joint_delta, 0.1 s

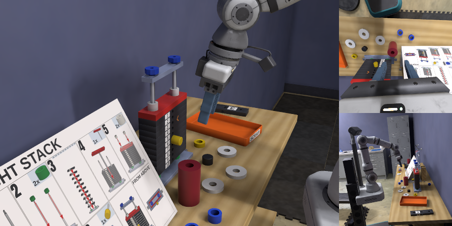R joints -13 -10 125 -6 52 24, 420 62 1068, 23 -3 -97, 14 99 0, 50. Torso joints 439. Camera 347 801 1378, 19 -90 -39, -98 -21 0

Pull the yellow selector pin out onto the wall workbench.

R580507537486411459500
